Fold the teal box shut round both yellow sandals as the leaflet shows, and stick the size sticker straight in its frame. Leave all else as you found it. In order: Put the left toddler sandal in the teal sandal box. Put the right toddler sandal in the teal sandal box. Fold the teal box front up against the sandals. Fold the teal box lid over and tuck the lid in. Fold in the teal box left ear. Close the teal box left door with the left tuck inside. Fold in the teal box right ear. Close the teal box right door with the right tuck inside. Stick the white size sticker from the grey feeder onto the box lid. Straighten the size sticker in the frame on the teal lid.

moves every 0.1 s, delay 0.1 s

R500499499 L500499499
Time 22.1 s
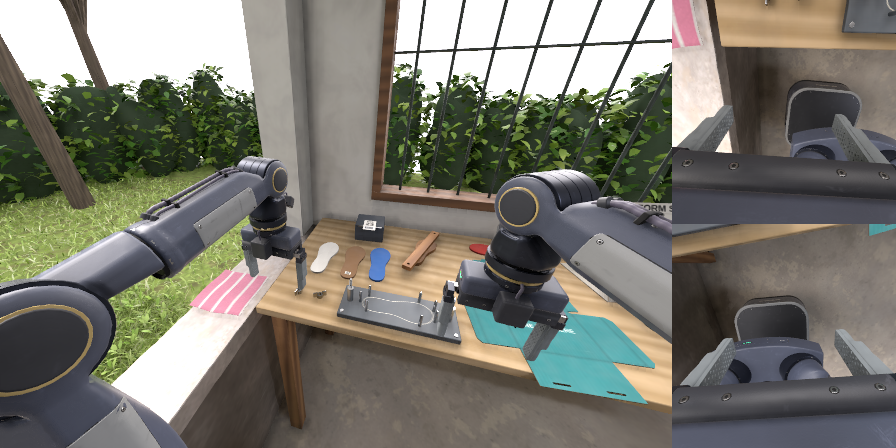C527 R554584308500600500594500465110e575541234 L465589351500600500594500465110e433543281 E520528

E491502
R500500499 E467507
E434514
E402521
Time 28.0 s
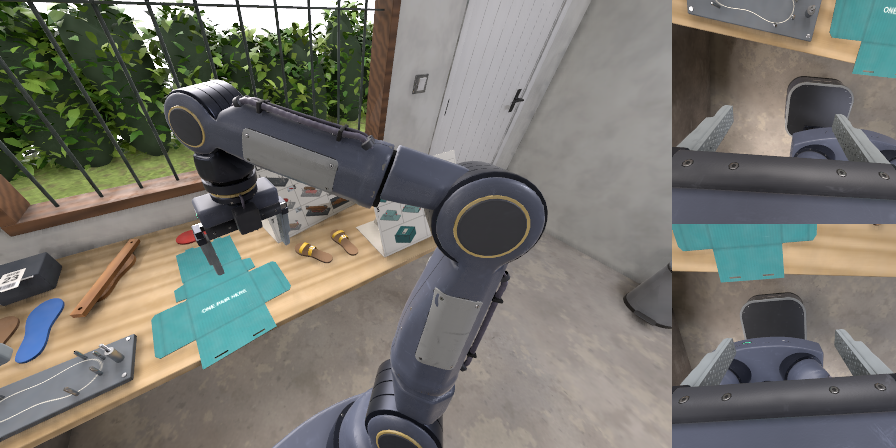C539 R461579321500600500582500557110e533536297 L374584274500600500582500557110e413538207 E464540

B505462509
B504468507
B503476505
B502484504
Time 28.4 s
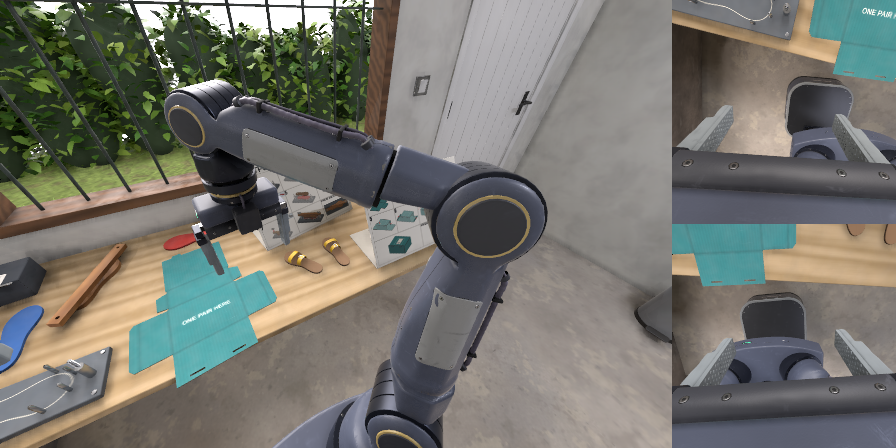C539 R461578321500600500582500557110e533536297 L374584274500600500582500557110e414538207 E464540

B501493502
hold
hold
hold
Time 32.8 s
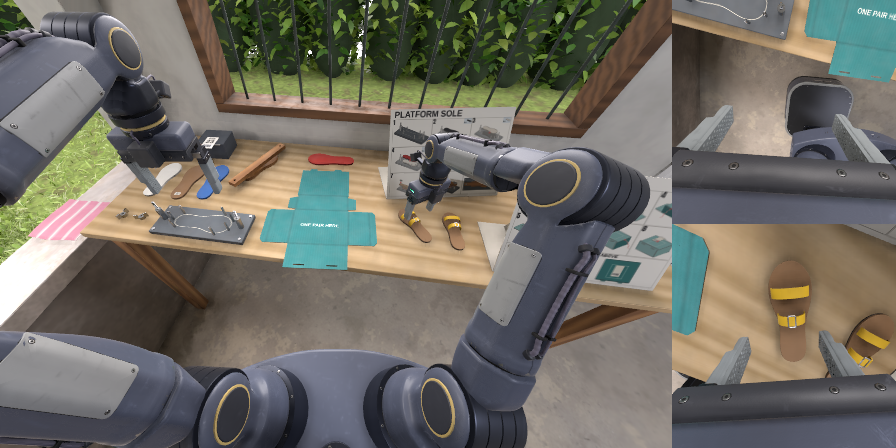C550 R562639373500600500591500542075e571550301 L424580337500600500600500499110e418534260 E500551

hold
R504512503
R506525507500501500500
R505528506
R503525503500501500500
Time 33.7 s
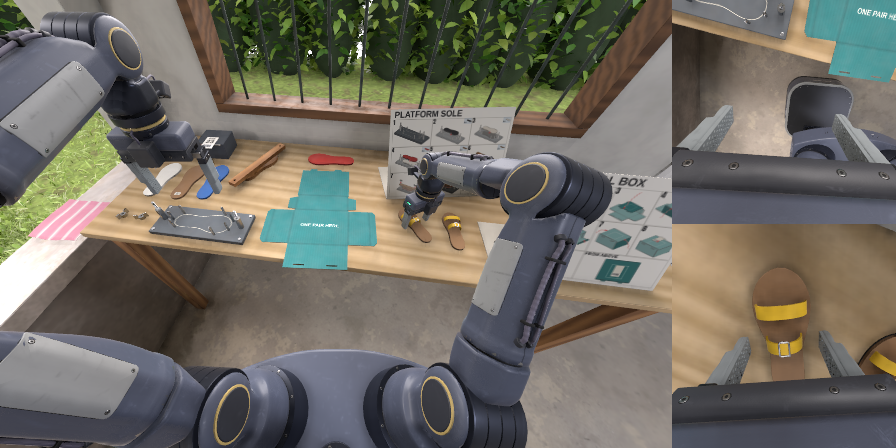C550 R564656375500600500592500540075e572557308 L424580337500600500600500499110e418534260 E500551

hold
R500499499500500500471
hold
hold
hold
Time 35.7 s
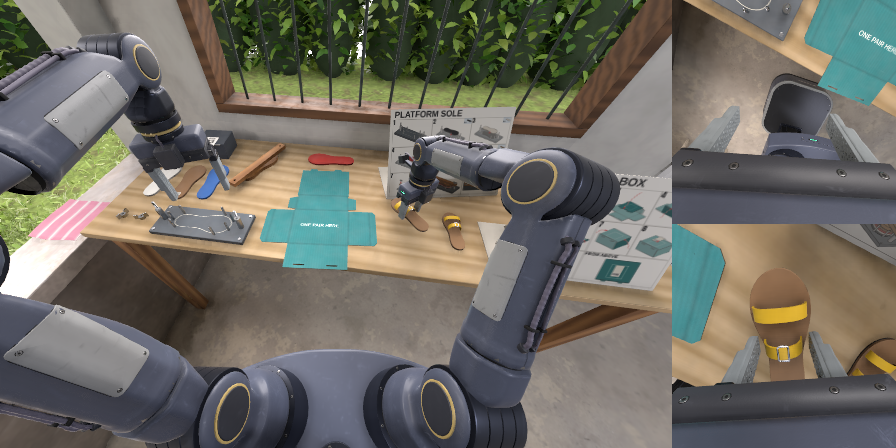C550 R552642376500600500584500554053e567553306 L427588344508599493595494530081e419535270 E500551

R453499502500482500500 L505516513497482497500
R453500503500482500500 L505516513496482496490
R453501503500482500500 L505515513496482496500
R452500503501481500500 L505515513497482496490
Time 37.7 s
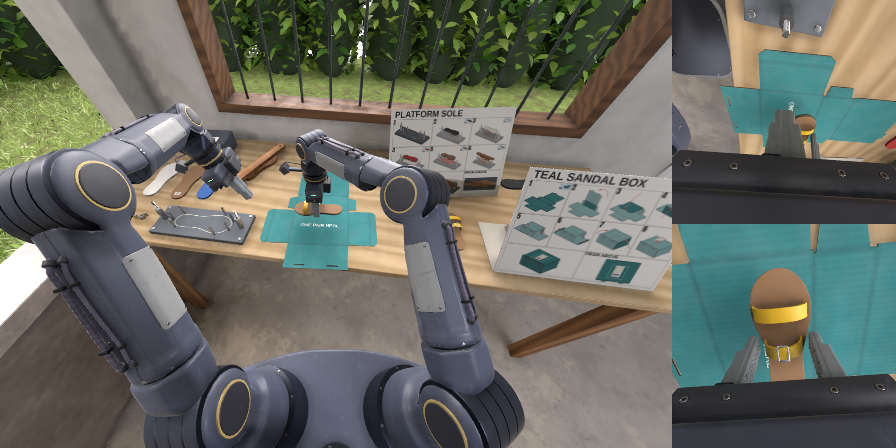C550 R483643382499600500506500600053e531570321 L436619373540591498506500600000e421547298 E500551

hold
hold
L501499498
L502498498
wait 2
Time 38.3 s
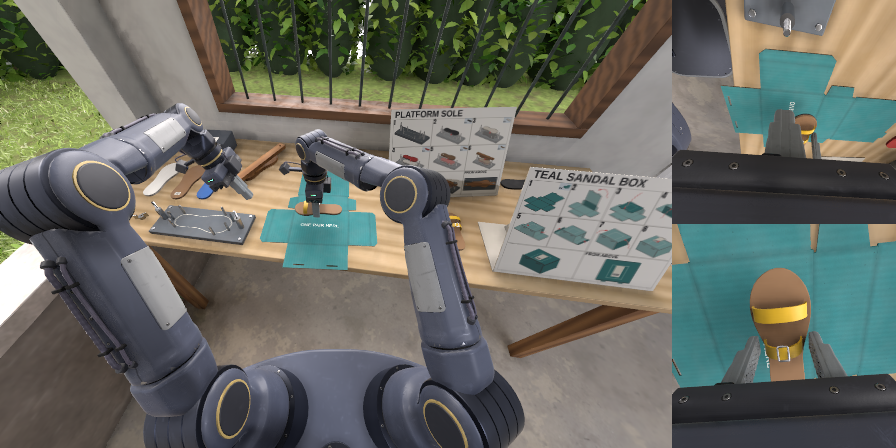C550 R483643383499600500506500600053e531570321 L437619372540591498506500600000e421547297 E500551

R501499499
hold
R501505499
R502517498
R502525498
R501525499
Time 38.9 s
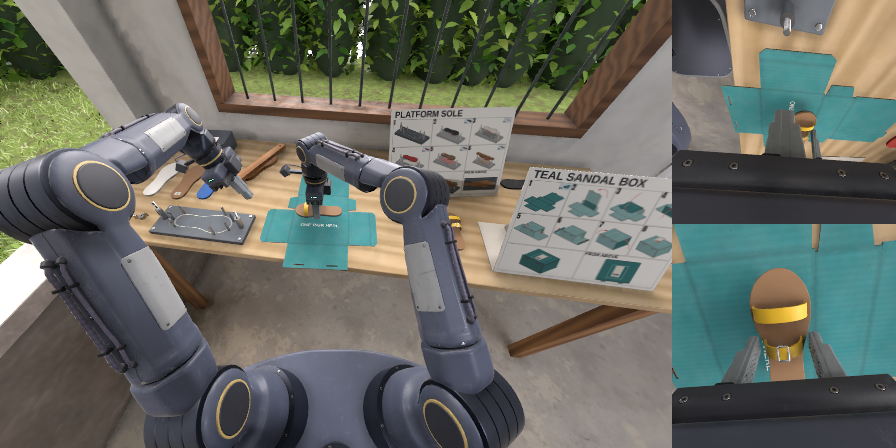C550 R483649382500600500506500600053e531572323 L437619372540591498506500600000e421547297 E500551

R501517499500500500510
R501507499
hold
R500499499500500500500
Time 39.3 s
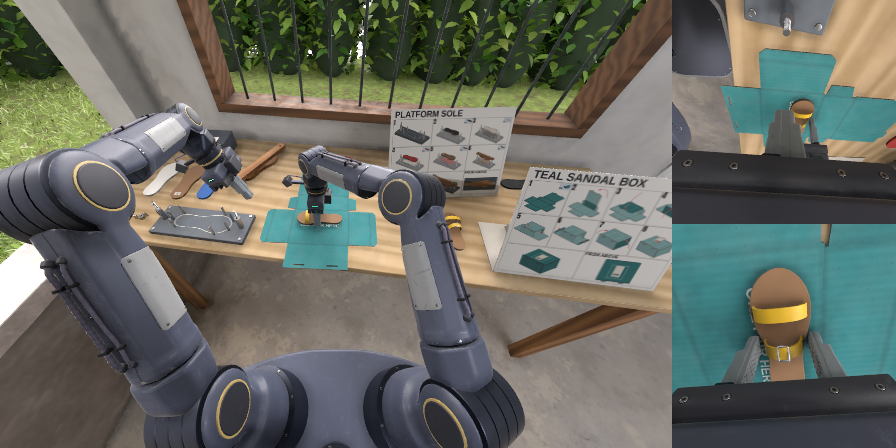C550 R483655382500600500506500600053e531574323 L437619372540591498506500600000e421547297 E500551

hold
hold
hold
hold
R504479499500501500500
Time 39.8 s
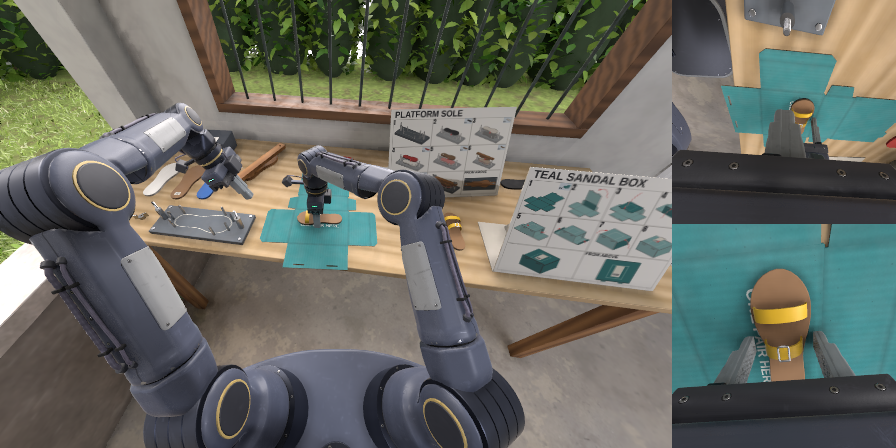C550 R483655382500600500506500600063e531574324 L437619372540591498506500600000e421547297 E500551

R510462498500504500500
R523468496500509500500
R536486494500514500503
R544494494500518500500
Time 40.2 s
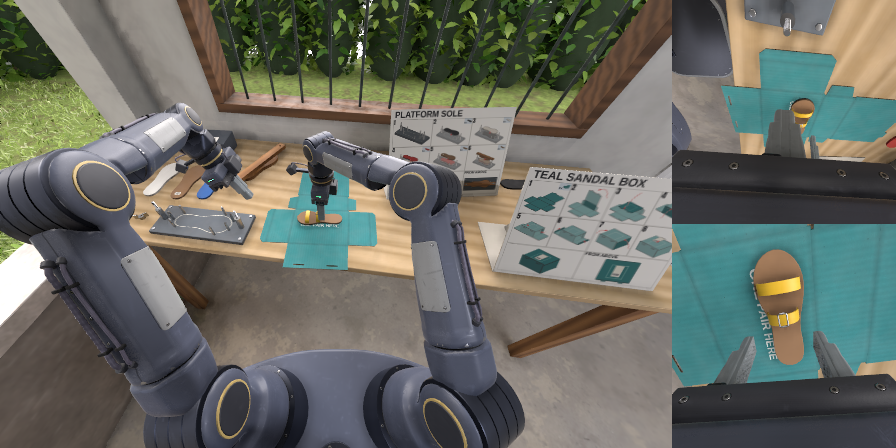C550 R492643381500600500519500598063e538565319 L437619372540591497506500600000e421547297 E500551

R546496494500519500500e532485492
R547497494500519500500e531486491
R546498493500519500500
R546497493500519500500
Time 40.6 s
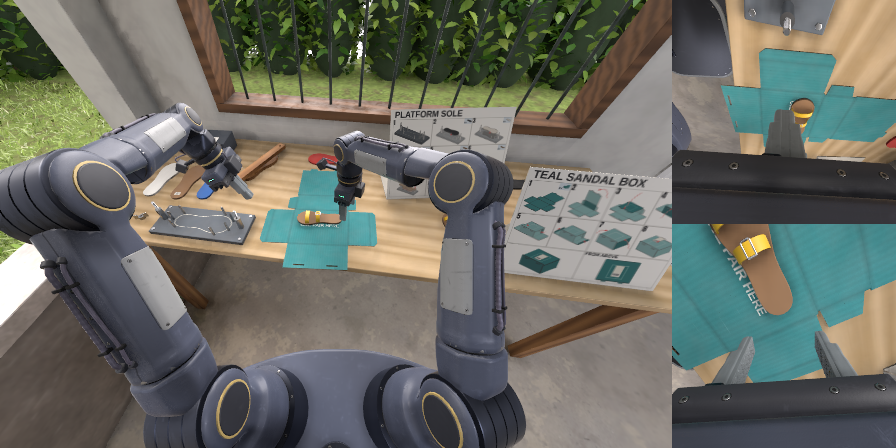C550 R512643378500600501547500588066e551558314 L437619372540591498506500600000e421547298 E500551

R545497493499518500500
R545497493499518500500
R546497494500519500503
R546497494500519500500
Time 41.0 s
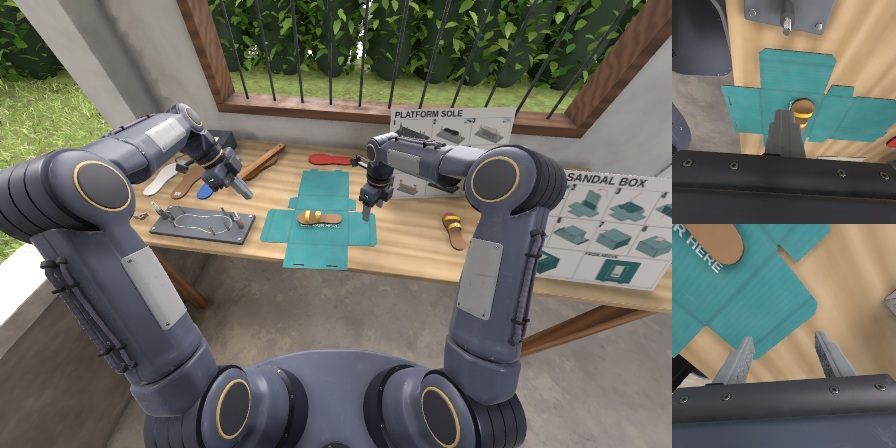C550 R532642375500600500570500571066e560553308 L437619372540591497506500600000e421547298 E500551

R545498493500519500504
R545498493500518500500
R546497493500518500505
R545497494500519500500
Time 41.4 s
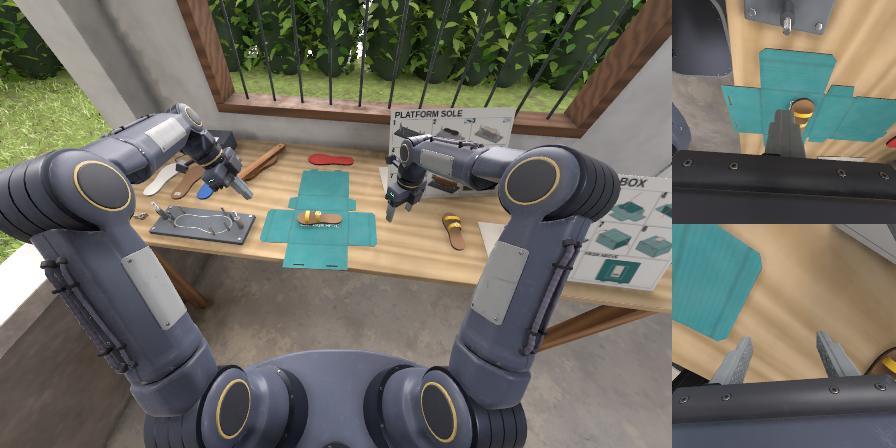C550 R552641372499600500587500549071e568550302 L437619372540591498506500600000e421547298 E500551

R546497494500519499500
R545497493500519499500
R545497493500519500500
R546497494500519500500
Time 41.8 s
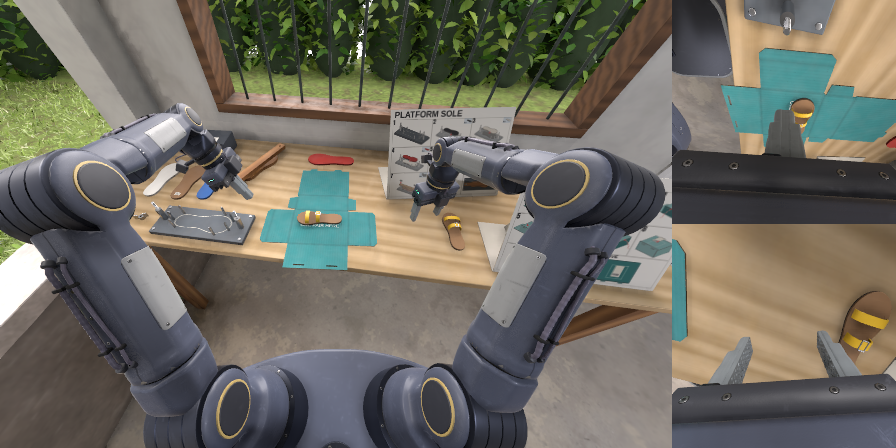C550 R572640370500600500598500521071e574549298 L437619372540591498506500600000e421547298 E500551

R545498494500518500504
R545497493500518500500
R541497493500517500500
R527498496500511500500
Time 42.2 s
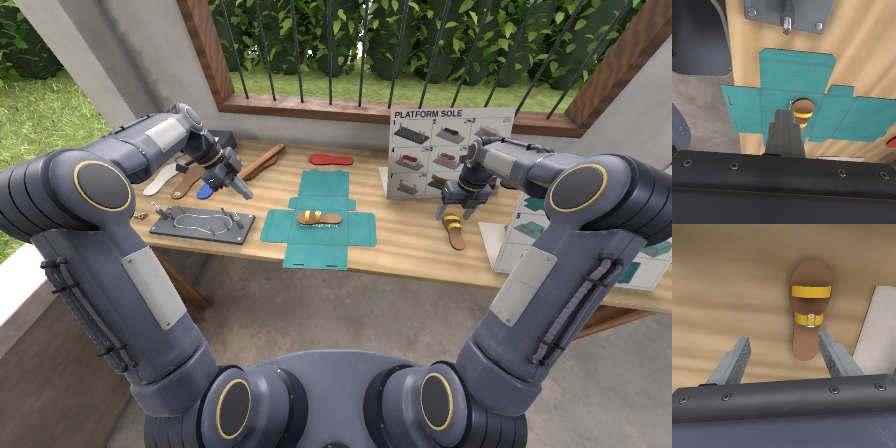C550 R591639367500600500600500493075e579549296 L437619372540591498506500600000e421547298 E500551

hold
hold
R499499499500500499500
hold
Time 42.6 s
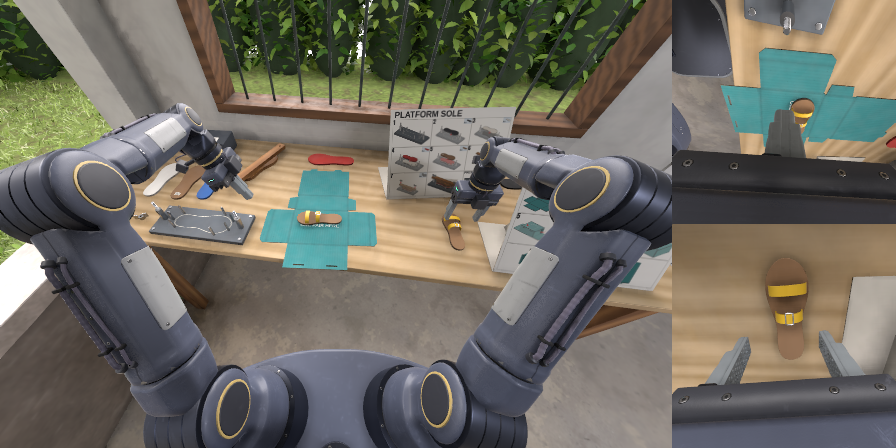C550 R593639367500600500600500490075e579550296 L437619372540591498506500600000e421547298 E500551

hold
hold
hold
R499500499
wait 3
R504512503500501500500
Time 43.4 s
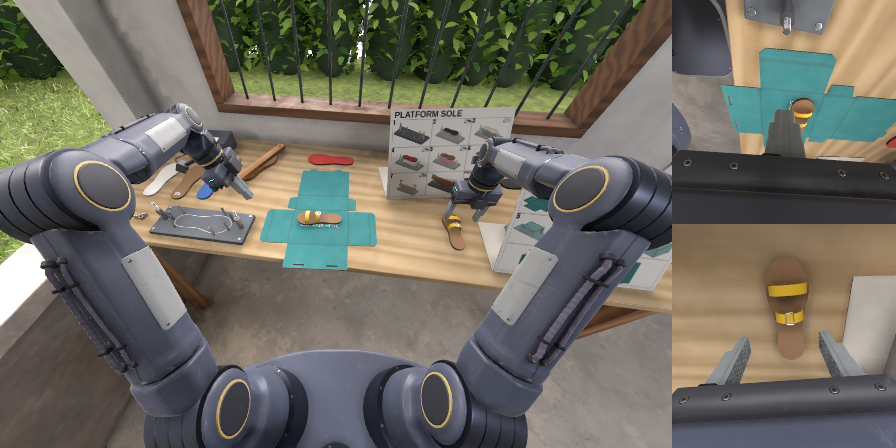C550 R593639367500600500600500490075e579550296 L437619372540591498506500600000e421547298 E500551

R508524506500502500500
R507527505500502500500
R503524502
R501522500
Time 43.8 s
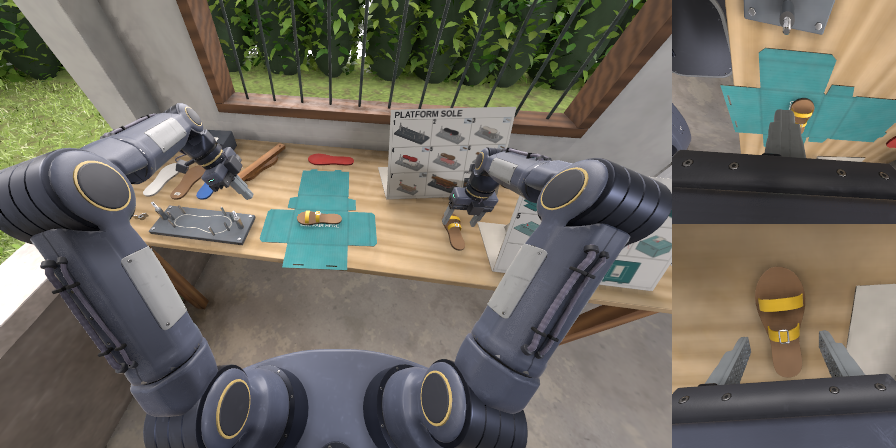C550 R596650369500600500599500488075e580555301 L437619372540591498506500600000e421547298 E500551

R500520499
R500513499
hold
hold
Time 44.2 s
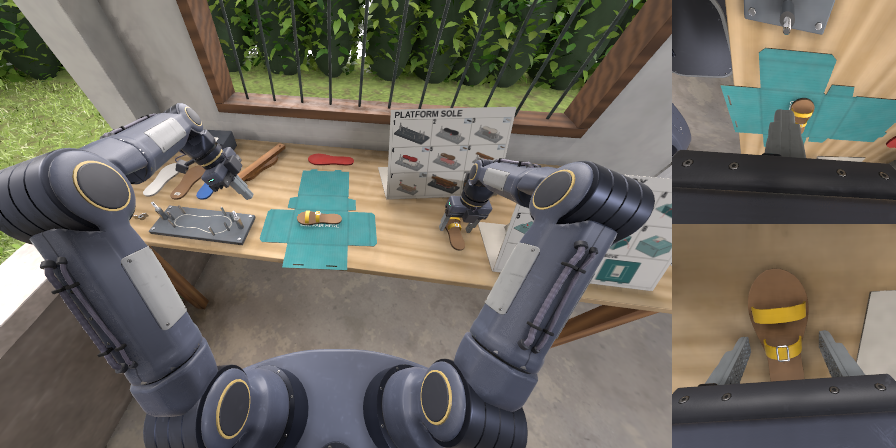C550 R596656369500600500599500488075e581557303 L437619372540591498506500600000e421547298 E500551

R499499499500500500471
hold
hold
R500499499
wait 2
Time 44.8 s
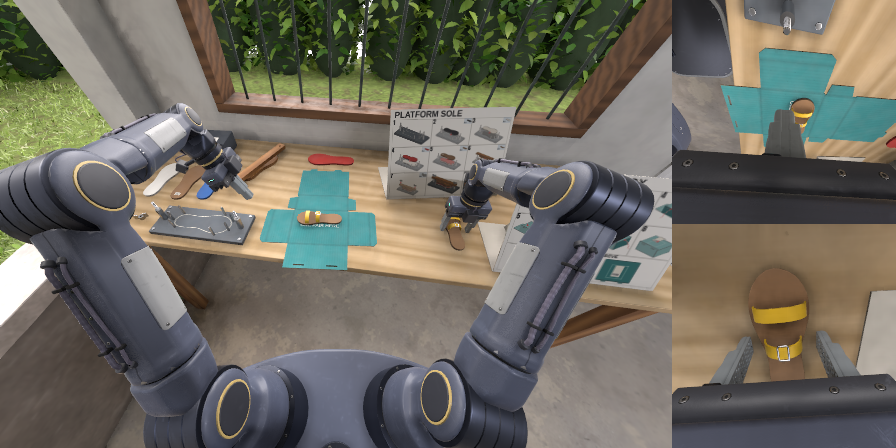C550 R596656369500600500599500488055e581557303 L437619372540591498506500600000e421547298 E500551

hold
hold
hold
R500499499500500500490
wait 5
R497479499500501500500
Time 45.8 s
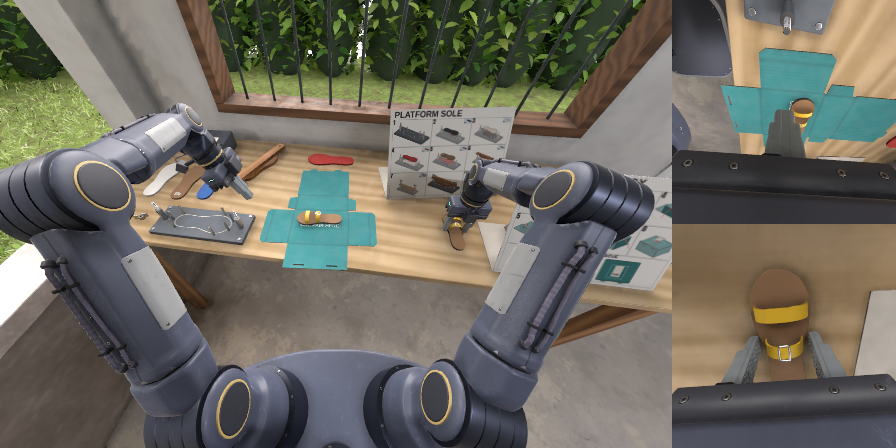C550 R596656369500600500599500488053e581557303 L437619372540591498506500600000e421547298 E500551

R493461499500503500500
R483465498501507500500
R472480498500511500500
R461491498500515500500
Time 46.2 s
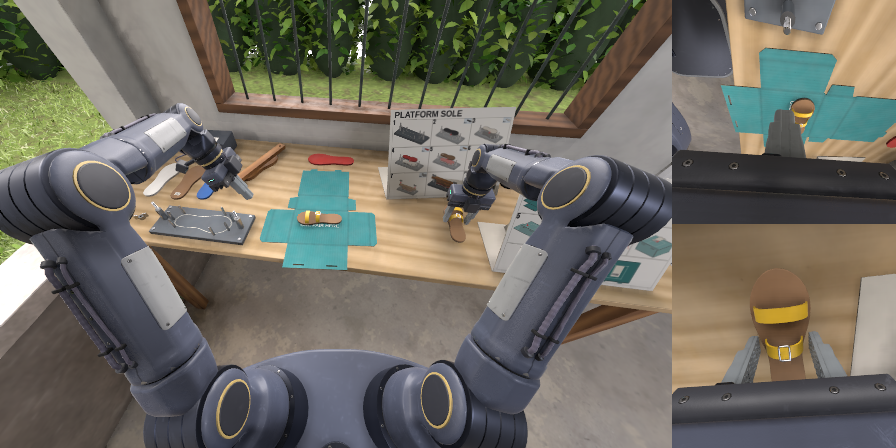C550 R589643369500600500598500478053e577551299 L437619372540591498506500600000e421547298 E500551

R456497497500517500500
R454499496500517500500
R453499497500518501500
R453500497500518501500
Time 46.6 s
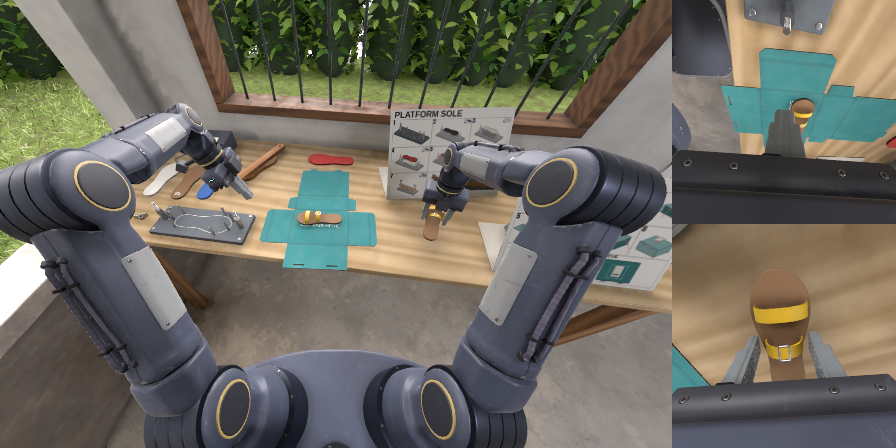C550 R569642368500600500588500453053e568547298 L437619372540591498506500600000e421547298 E500551

R454500497500518500500
R453500497500519500500
R454499497500518501500
R454500496500518501500
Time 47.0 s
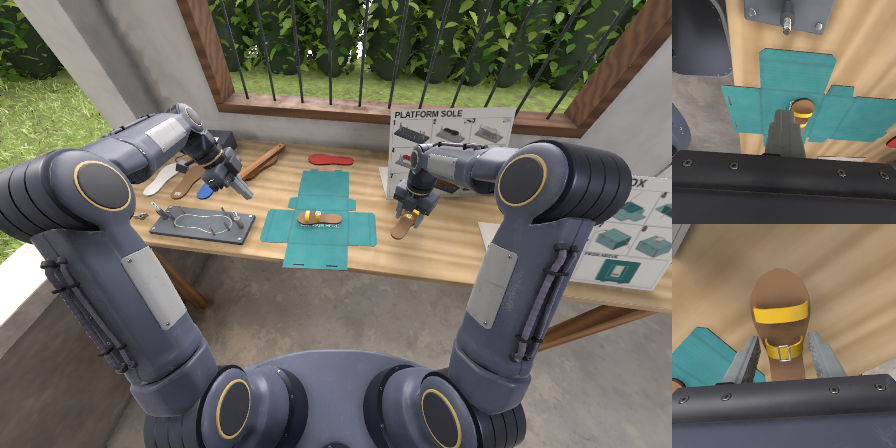C550 R549643367500600500572500431053e558545300 L437619372540591498506500600000e421547298 E500551

R453500496500519500500
R454500497500518500500
R454500497500518500500
R454499497500518500500
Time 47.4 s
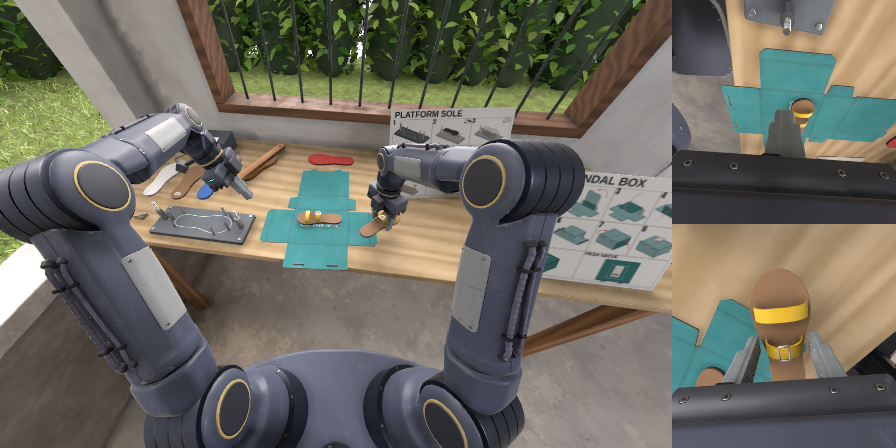C550 R528643366500600500550500413053e546545301 L437619372540591498506500600000e421547298 E500551

R454499497500518501500
R454500497501518501500
R454500497501518500500e473507503
R455500496500518500500
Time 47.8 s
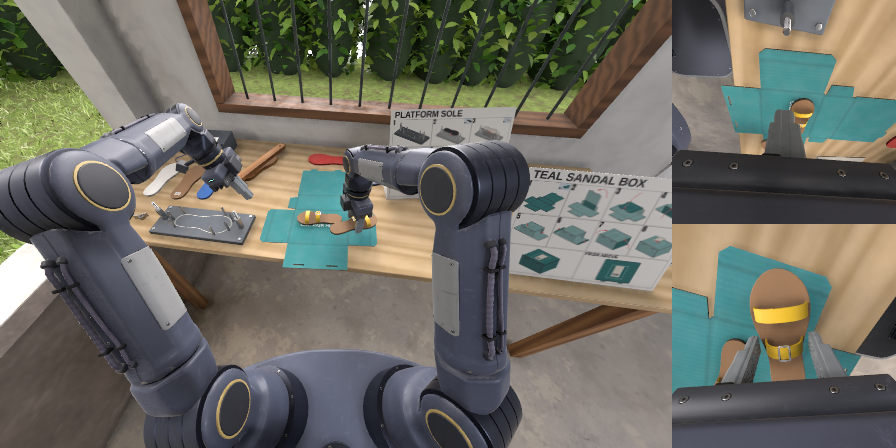C550 R508643366500600500524500403053e534547302 L437619372540591498506500600000e421547298 E500551

R454500496500519501500
R455499497500518501500
R457499497500517500500
R474500498500510500500
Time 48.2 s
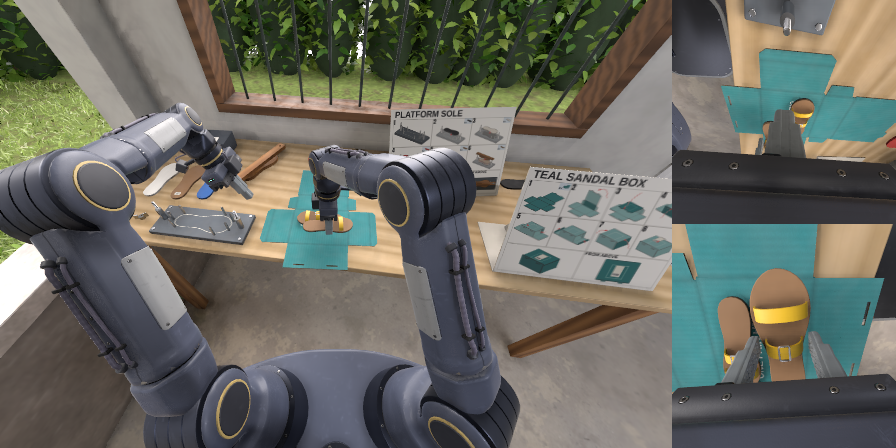C550 R488643365500600500497500400053e521551302 L437619372540591498506500600000e421547298 E500551

hold
R501499499
hold
hold
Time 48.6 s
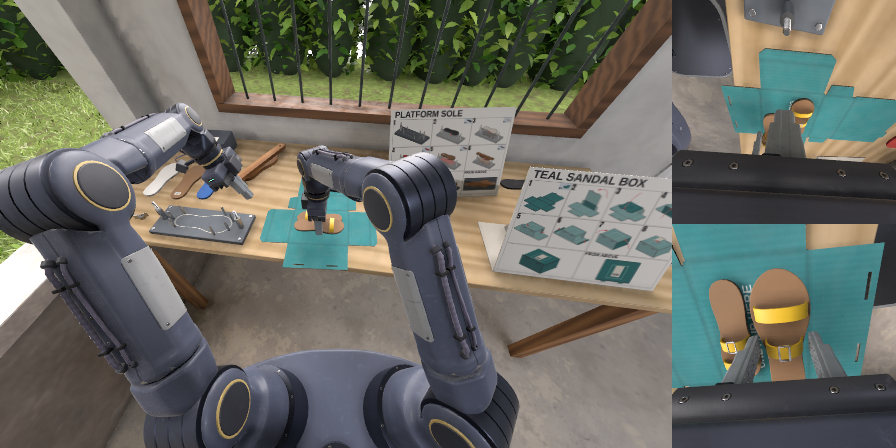C550 R485643365500600500494500400053e519552302 L437619372540591498506500600000e421547298 E500551

hold
R501499500500501500500
R502499500
hold
hold
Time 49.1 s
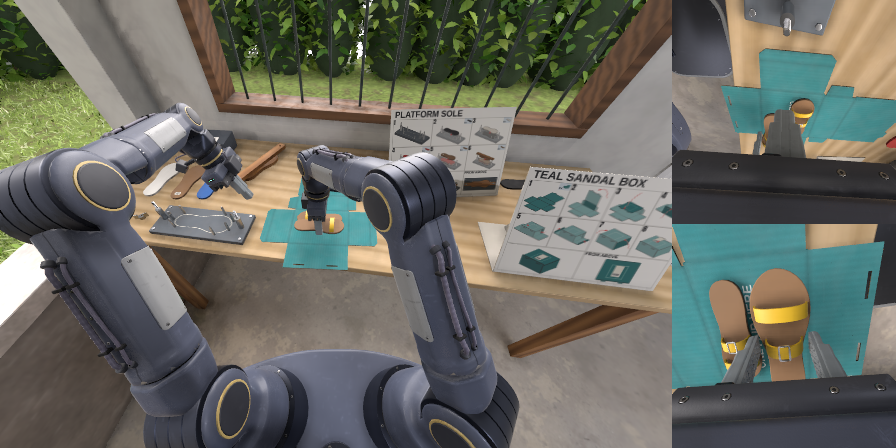C550 R486643365500600500493500400053e519552302 L437619372540591498506500600000e421547298 E500551

hold
R501511499
R501524500
R501527500
R501522499501500500510
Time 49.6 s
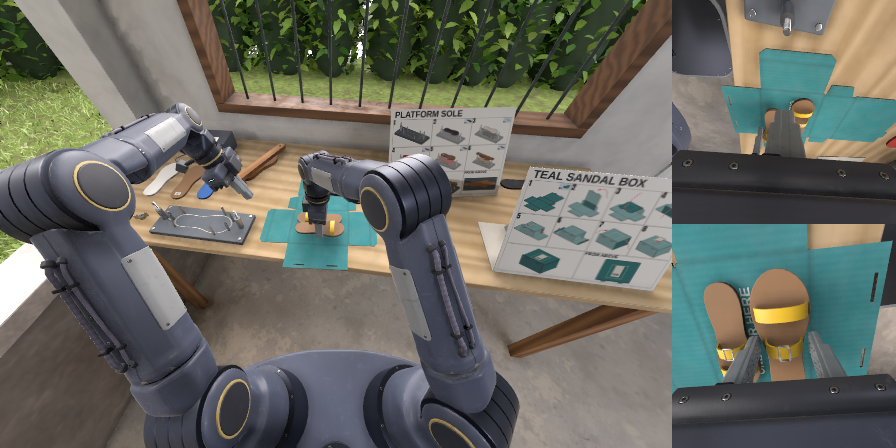C550 R486650365500600499493499400053e518555305 L437619372540591498506500600000e421547298 E500551

R500512498
hold
hold
hold
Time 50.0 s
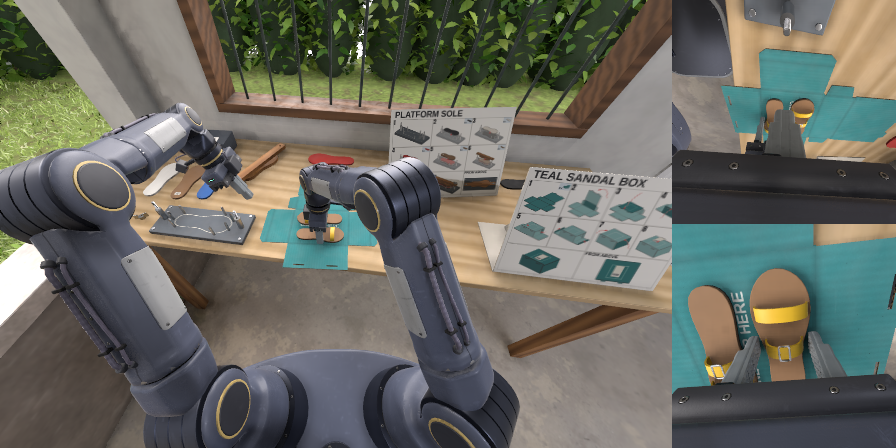C550 R486655365500600500493500400061e517556305 L437619372540591498506500600000e421547298 E500551

hold
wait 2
R501481498 L509508500500500496500
R499465494502500500497 L518518501500500493500
R494469483507500500500 L521521501499500492500
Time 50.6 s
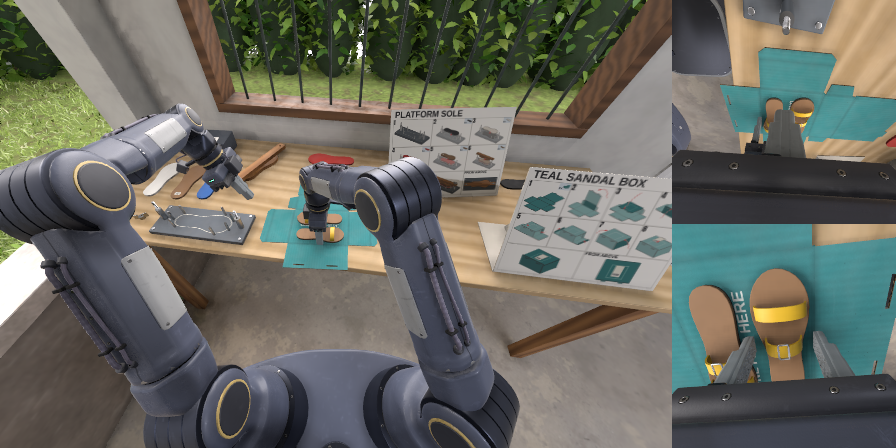C550 R485650365500600501493501400063e518552302 L439622373544590497506500600000e420548299 E500551

R491483471511500499500 L520520501500500492500
R489492465514500499496 L520521501500500492500
R489498464516500499496 L520520501500500492500
R491504466516500499500 L521520502500500492500
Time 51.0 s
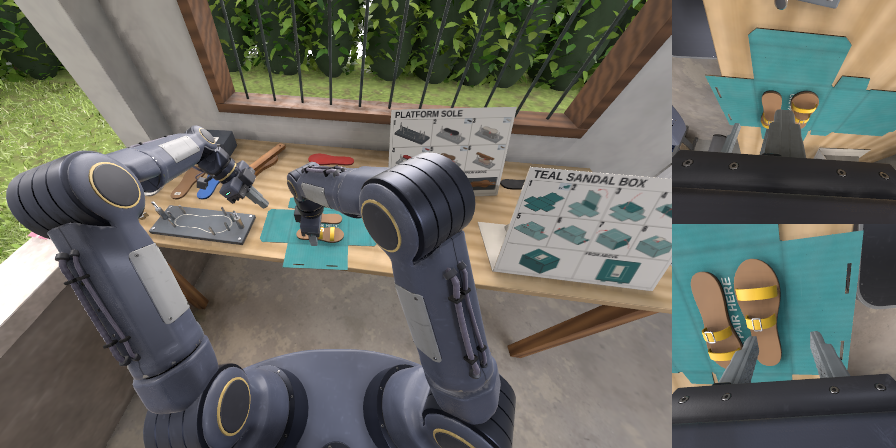C550 R481643352501598518493518402056e515542284 L448631374554584496507500600000e419552304 E500551

R494508469516500499500 L520519502500500492500
R497512473516500499500 L520519502500500492500
R498514475515500499500 L519519501500500492500
R500509485509500499500 L512512500500499495500
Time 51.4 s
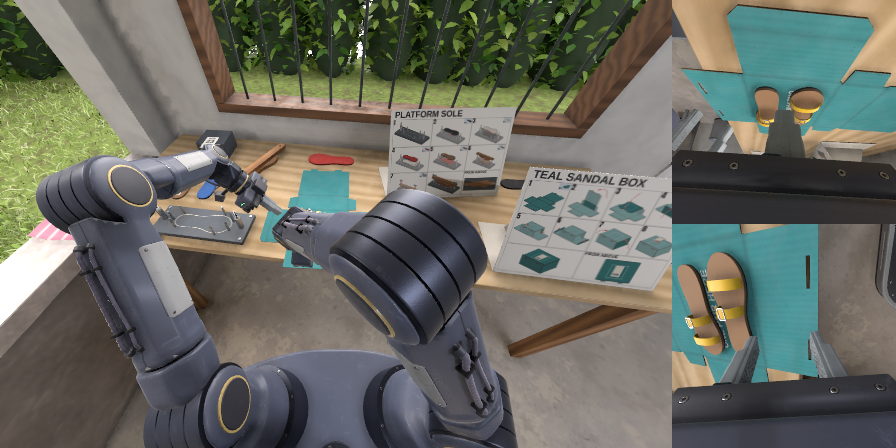C550 R478647340503591542494542409056e505541264 L457640375565576496507500600000e418558309 E500551

R501502495503500500500 L505503500
hold
R501500499
L501501499
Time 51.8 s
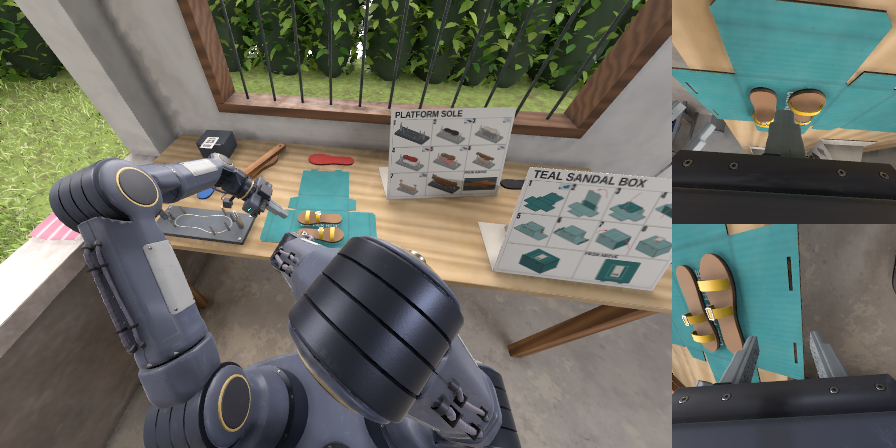C550 R478649337503588547494547412056e503542262 L459642375567574496506500600000e418558310 E500551

R501504501 L509510498
R501508504 L517521498
R501510506 L518524498
R501511506 L513522498
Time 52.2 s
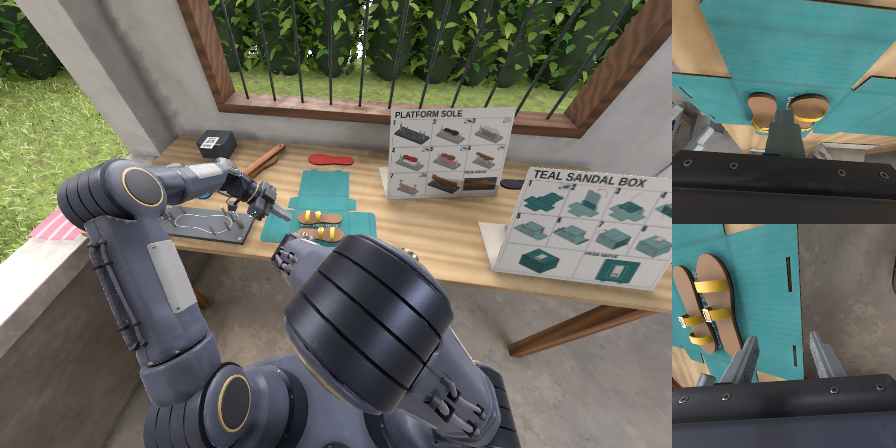C550 R478652339503589546494547412056e501543264 L463649375567574496506500600000e419561313 E500551

R501511506 L508519498
R501509506 L504516499
R501506507 L502509499
R501503508
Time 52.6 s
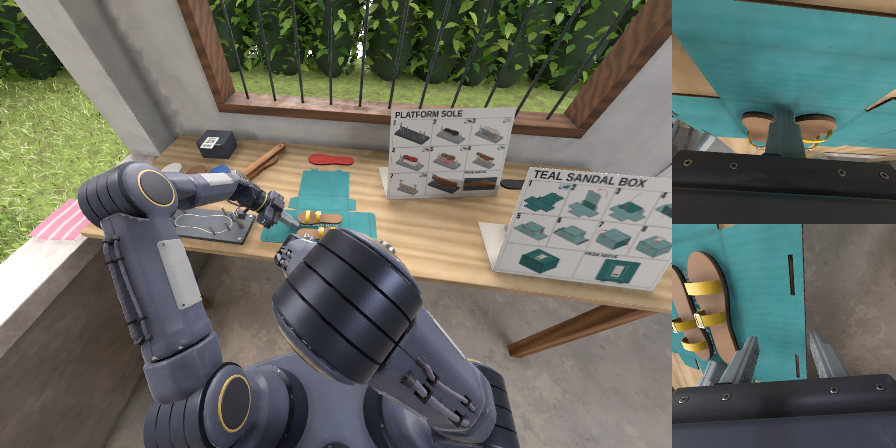C550 R478656342503588547494547412056e498546268 L466655375567574496506499600000e419564315 E500551

R501495508496500500500
R501487508492500501500
R501481512489500501500
R501479514488500501500
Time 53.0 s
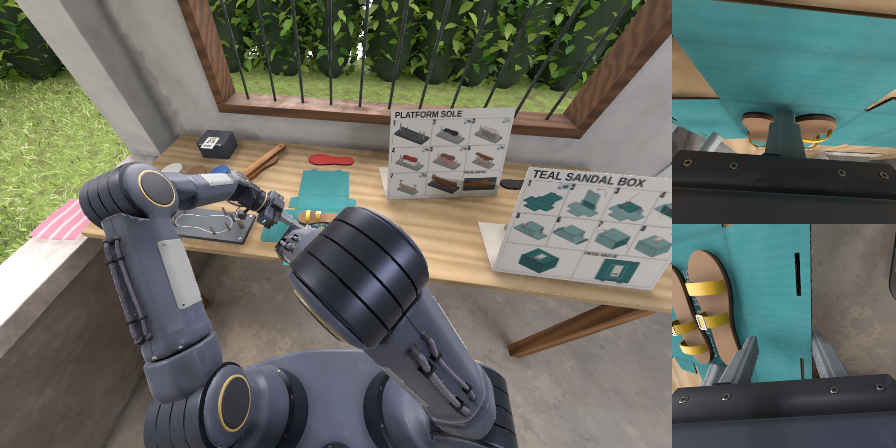C550 R478654345503592538494538408057e506543277 L466655375568574497506499600000e419564316 E500551

R500478517487500502500
R500478520486500502500
R502479522486501502500
R502481521487501501460
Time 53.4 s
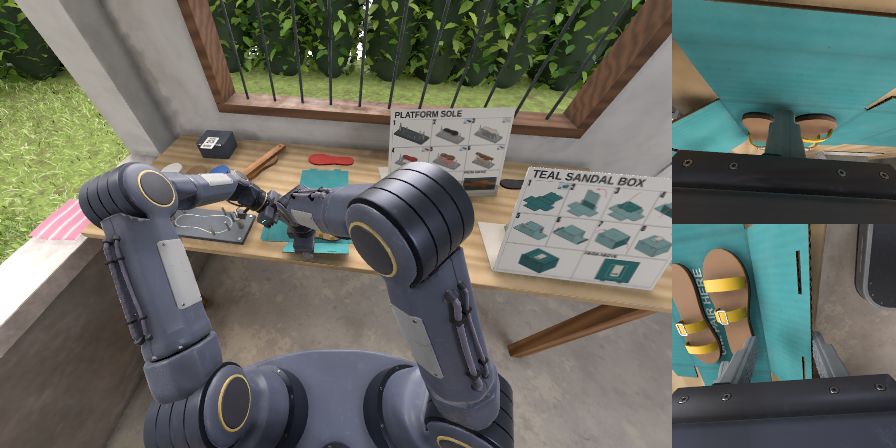C550 R478645351501599517494517402057e516544289 L466655376568574498505498600000e419564315 E500551

R502487514492500501460
R501494505498500501460
hold
R501499500500500500460
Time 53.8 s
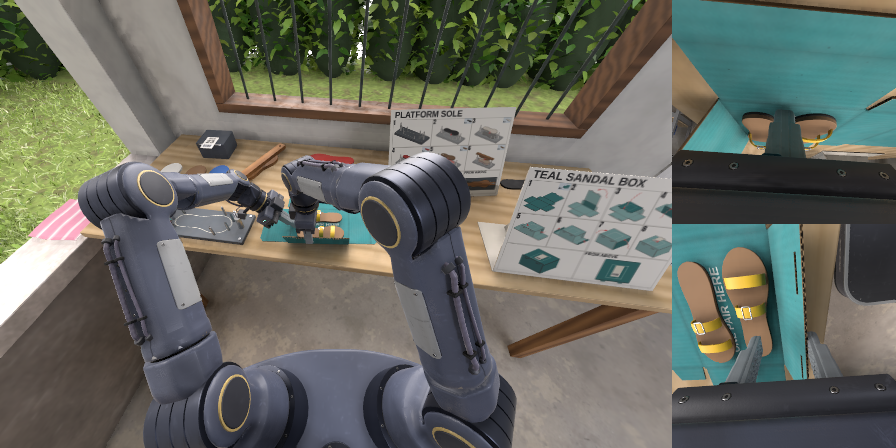C550 R479641355500600507493507400033e518546293 L466655375568574497505499600000e419564315 E500551

hold
hold
hold
hold
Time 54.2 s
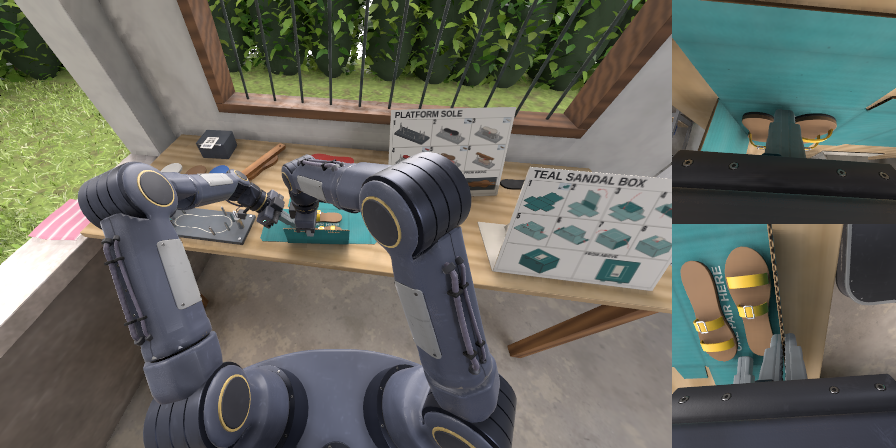C550 R479640356500600508494508400003e518546293 L466655375568574497505499600000e419564315 E500551

hold
L494490504
L486472513
L483457519
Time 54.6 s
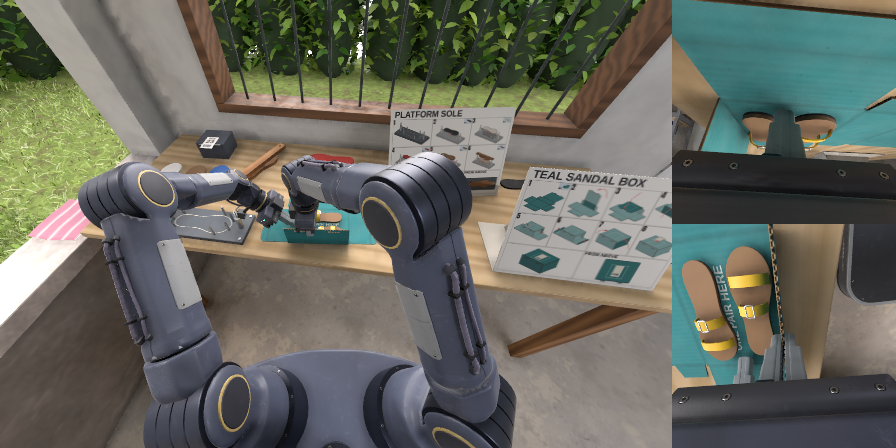C550 R479640355500600508494508400002e518546293 L464652377567574496506500600000e419563314 E500551

R503499496500501500500 L483455519
R511496493503500501500 L488462520500499499500
R520492490506500504500 L492468523500497497500
R524490488507500505500 L500478525501494494500
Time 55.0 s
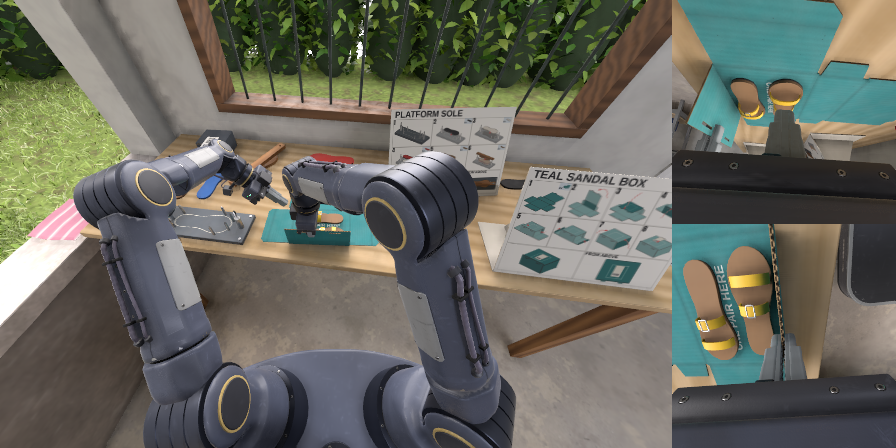C550 R482639353499599511494511401002e522541288 L457634386568573497505500600000e420563315 E500551

R524489487507500505500 L508487528502491492500
R524489487507501505500 L514496531502489491500
R525489487507501505500 L517501534502487489500
R525489487507500505500 L519503535502487488500
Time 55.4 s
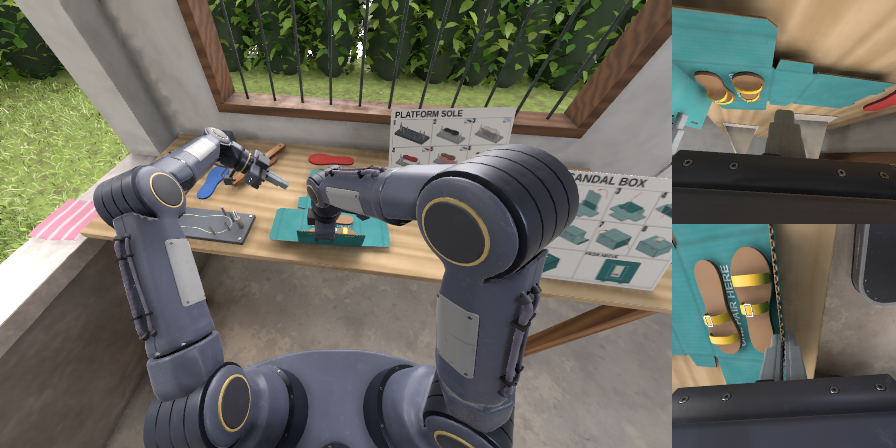C550 R492635348491597523493523403002e534534278 L461630399576565508491498600000e420570320 E500551

R524489487507500505500 L518503534502486488500
R524489488507501504500 L517506532502487489500
R524489488507501504500 L515512530503487490500
R524489487507500505500 L512524525503488491500
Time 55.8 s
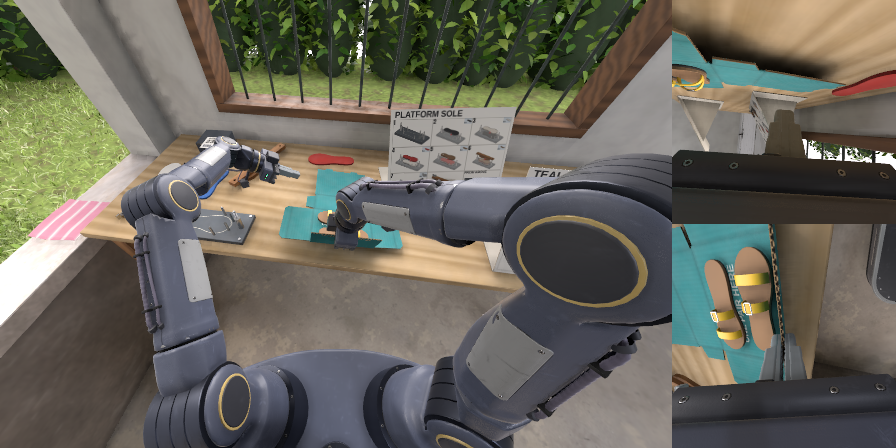C550 R502630343485593534491533406002e547530267 L468632414583550525472500596000e421580325 E500551

R523490488507500504500 L510535519503489493500
R514494492505501502500 L514540513502492495500
L519537507502495497500
L513524503501497499500
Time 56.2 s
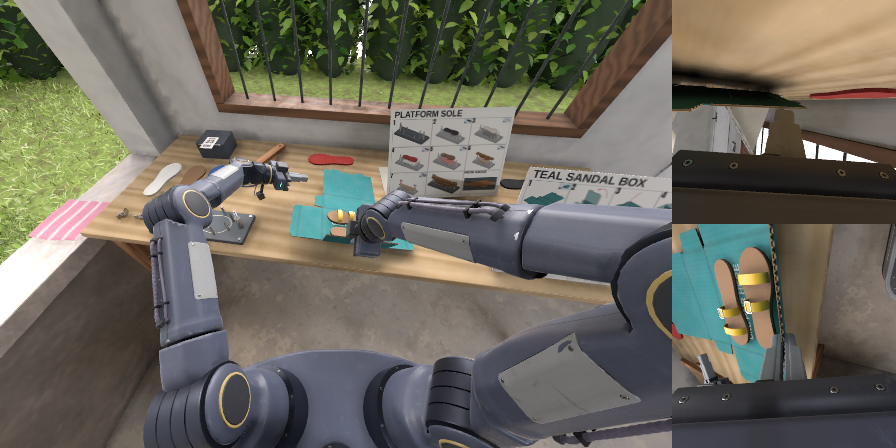C550 R510627339481588543489541410002e555529261 L474647422583541537459500591000e421591329 E500551

hold
R500499499500500501500
hold
hold
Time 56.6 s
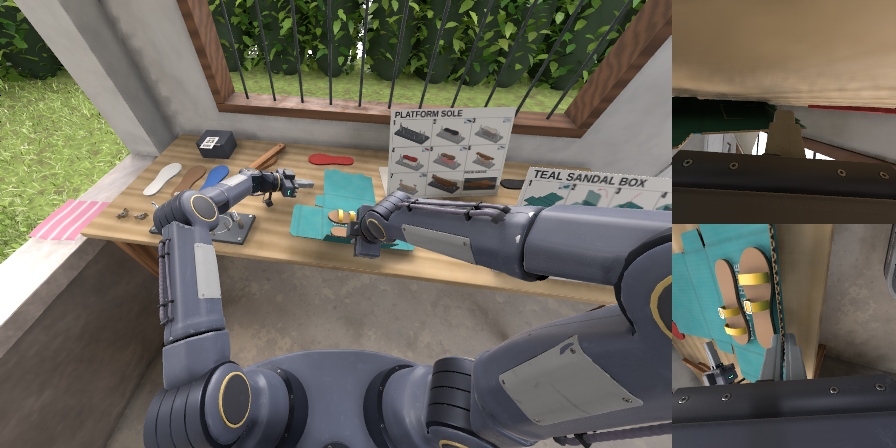C550 R510627339481588543489541410002e555530261 L477651422583541539457500591000e421592330 E500551

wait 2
R500499498500499501500
L500500499
hold
R500500499
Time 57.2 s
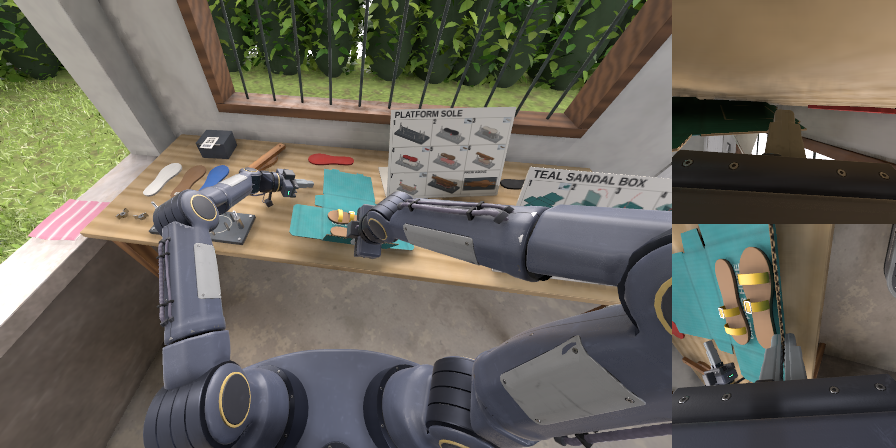C550 R510627339480588542489541409002e556530261 L476651422583541539457500591000e421592330 E500551

hold
hold
L515499499
R499500499 L530499499
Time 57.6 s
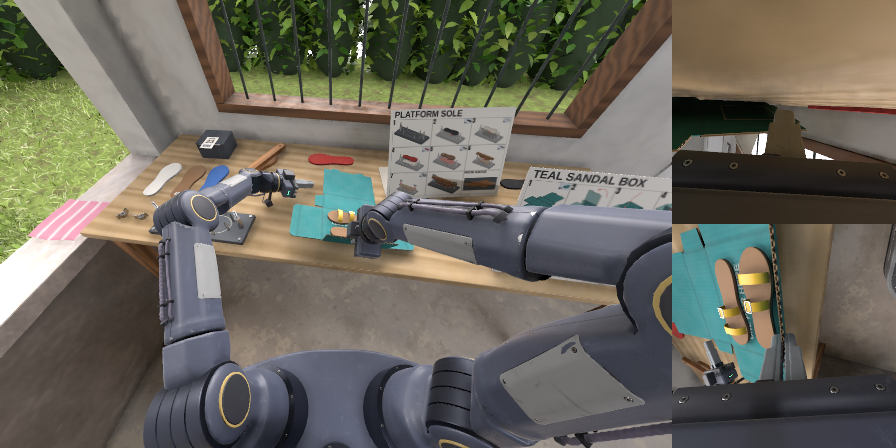C550 R510627339480588542489541409002e556530261 L479651422582541539457500590000e422592330 E500551

R497507498502500497500 L537499499
R495514497504500494500 L534499499
R493517497504500493500 L519499499
R492517496504500493500
